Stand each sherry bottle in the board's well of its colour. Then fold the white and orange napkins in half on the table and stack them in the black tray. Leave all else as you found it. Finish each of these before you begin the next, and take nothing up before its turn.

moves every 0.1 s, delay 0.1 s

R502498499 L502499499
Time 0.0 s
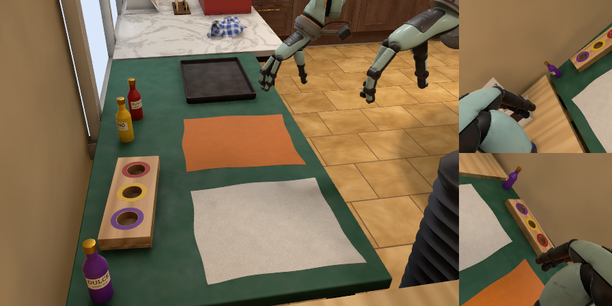C534 R529601472500600500407500463081t513490603i518589604m503590605e599515516 L558566390500600500593500537081t513510603i518411604m503411605e615501335

R501499499
R498499499499501501500
R494501497498501501500 L501498500
R489502494496502502500e490521514
R483504491494504503500e486531518
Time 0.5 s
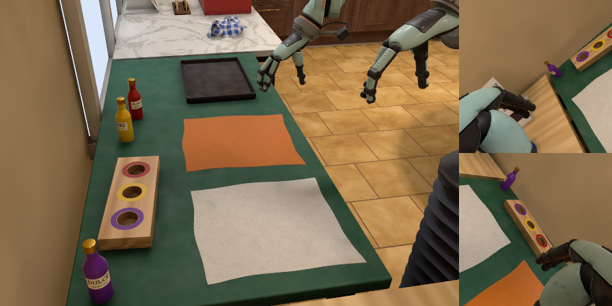C534 R528602471500600498407499464081t513490603i518589604m503590605e598517517 L558566389500600500593500537081t513510603i518411604m503411605e615501335

R478505489492505503500e482537518
R474506486491506504500e480544517
R469507483489509506500
R465508479487511506500
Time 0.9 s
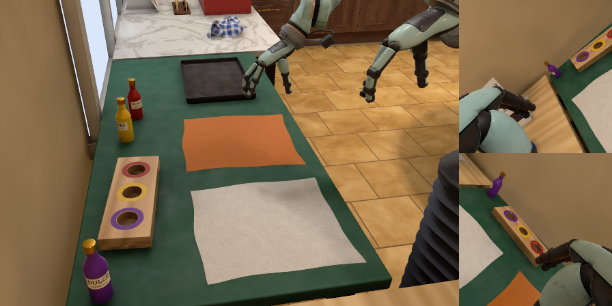C534 R518605466495599487405492471081t513490603i518589604m503590605e591532525 L558566390500600500593500537081t513510603i518411604m503411605e615501335

R463507476485513506500
R461507472483515507500
R461508469482518507500
R463509466481519506500
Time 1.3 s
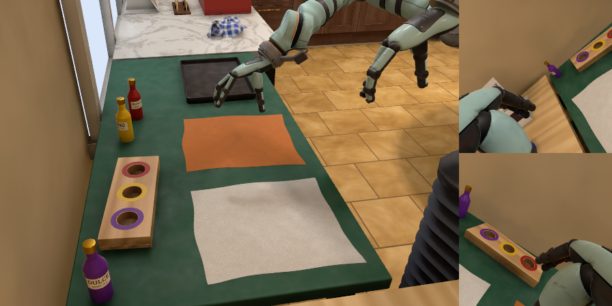C534 R501609455483593468402480493081t513490603i518589604m503590605e579560526 L558566390500600500593500537081t513510603i518411604m503411605e615501335

R467509463480520505500
R472508461480521504500
R476508460480521503500
R482508459481520502500
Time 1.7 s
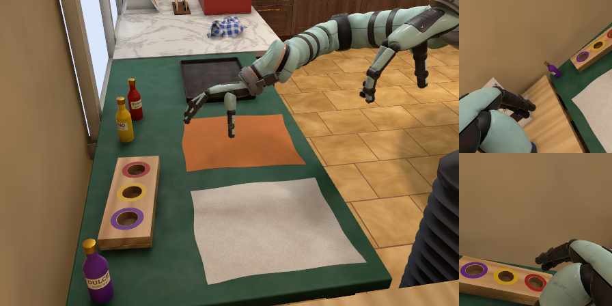C534 R485613439467580450406479528081t513490603i518589604m503590605e569588513 L558566390500600500593500537081t513510603i518411604m503411605e615501335

R488507460483518501500e492545446
R493506462485516500500
R498505465487515500500
R501504470489513500500
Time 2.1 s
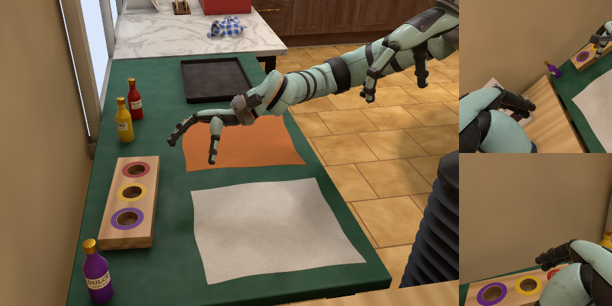C534 R478616422452566442418490556081t513490603i518589604m503590605e564607491 L558566390500600500593500537081t513510603i518411604m503411605e615501335

R502502476491510500500
R503501482494506500500
R503500489497504500500
hold
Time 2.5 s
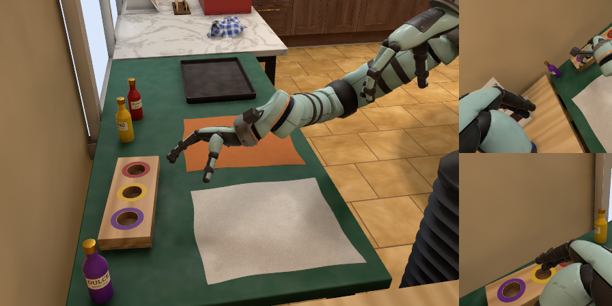C534 R478618411444558441427499569081t513490603i518589604m503590605e565614477 L558566389500600500593500537081t513510603i518411604m503411605e615501336

hold
hold
R501498499
B500498498
B497488491
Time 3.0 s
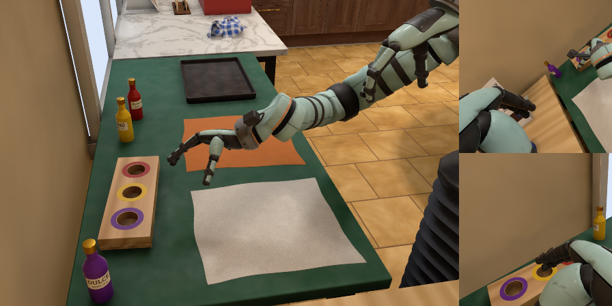C534 R478618410443557442429500570081t513490603i518589604m503590605e565614475 L558566390500600500593500537081t513510603i518411604m503411605e615501336

B494474480
B491460470
B488451463
B487446459
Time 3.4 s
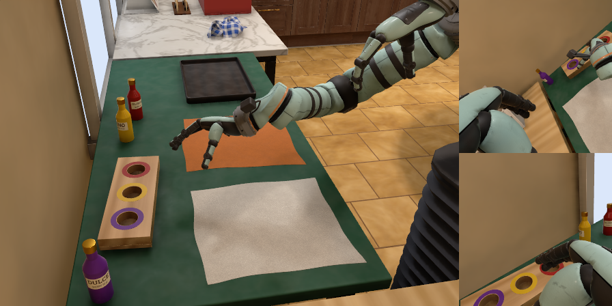C534 R477618429439558446433499574081t513490603i518589604m503590605e567614491 L555566403500600501595500531081t513510603i518411604m503411605e609500349

B487447460
B488453464
B491463472
B495477482
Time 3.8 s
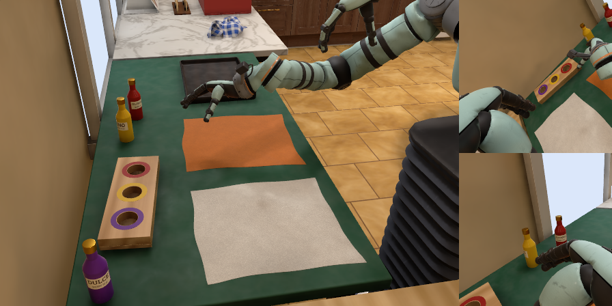C534 R477619476433557452442500581081t513490603i518589604m503590605e574614523 L552566442500600499598500520081t513510603i518411604m503411605e600500377

B500490493
B508492499
B519486501
B530477501
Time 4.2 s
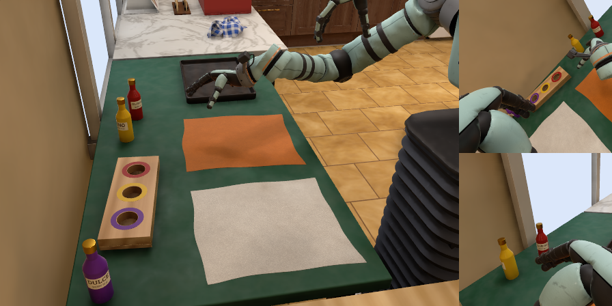C534 R478617487432557455444499583081t513490603i518589604m503590605e575614532 L552566450500600500599500517081t513510603i518411604m503411605e596501385

B539470500
B543466500
B544465500
B541468501
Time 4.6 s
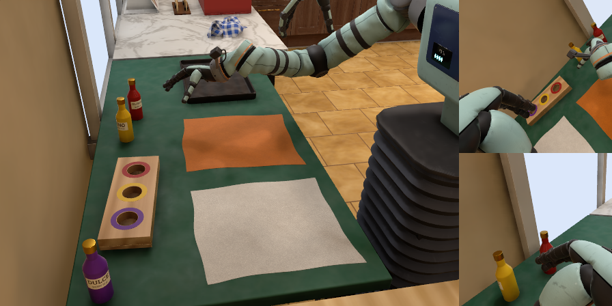C534 R459619497432558455445500583081t513490603i518589604m503590605e558614542 L533567461500600500599500517081t513510603i518411604m503411605e578501396

B534473501
B525481500
B513490500
hold
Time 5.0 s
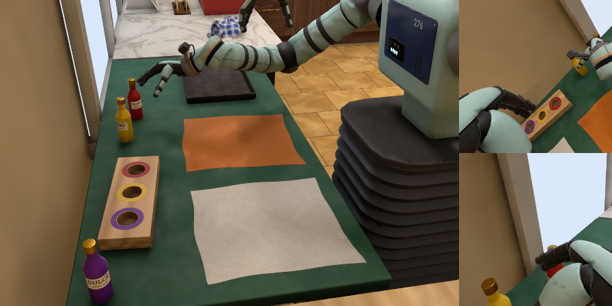C534 R442619506432558455444500583081t513490603i518589604m503590605e541614551 L515567470501600499599500517081t513510603i518411604m503411605e562500404

hold
hold
hold
hold
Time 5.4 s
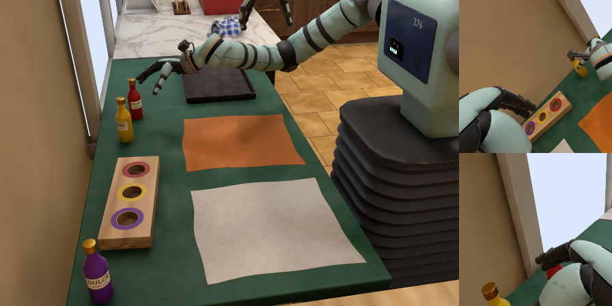C534 R442617506432557455444499583081t513490603i518589604m503590605e540614552 L517566469500600500599500517081t513510603i518411604m503411605e561500405

hold
hold
hold
hold
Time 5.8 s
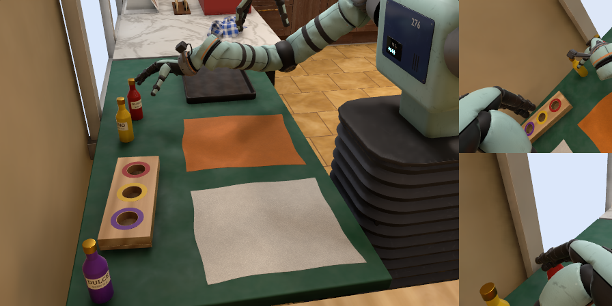C534 R441619506432558455444500583081t513490603i518589604m503590605e540614552 L515567470500600500599500517081t513510603i518411604m503411605e561501405

R500500499
R493509496t500506501i500494501m500494500
R486519493t500511501i500489501m500488500
R482524491t500511501i500488501m500488500
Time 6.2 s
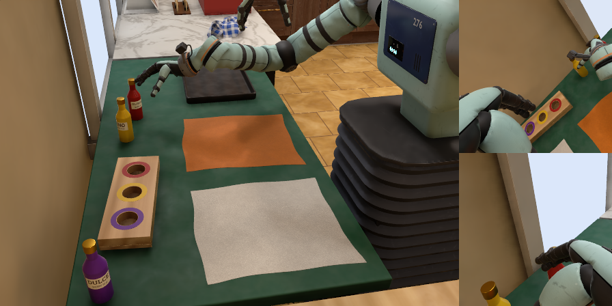C534 R440620505432558454444500583081t513490604i518588605m503589605e539614551 L516566470500600500599500517081t513510603i518411604m503411605e561501405

R481526489t500512500i500488500m500488500
R482523489t500502500i500499500m500499500
R485519489t500507500i500497500m500498500
R487516490t500504500i500497500m500496500e489491484
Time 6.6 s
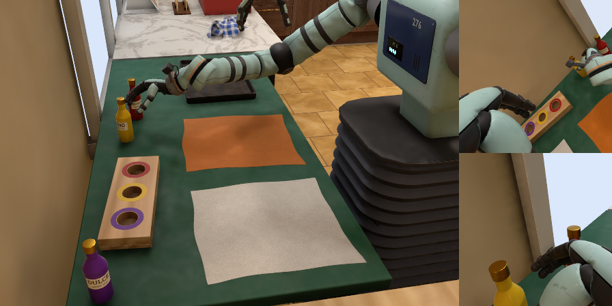C534 R431632501432558455444500583059t513504605i518574606m503575605e536613543 L515566470500600500599500517081t513510603i518411604m503411605e561501405

R489513491t500504500i500499500m500498500
R494506495t500507500i500496500m500497500
Rt500501500i500498500m500497500
Rt500503500m500498500
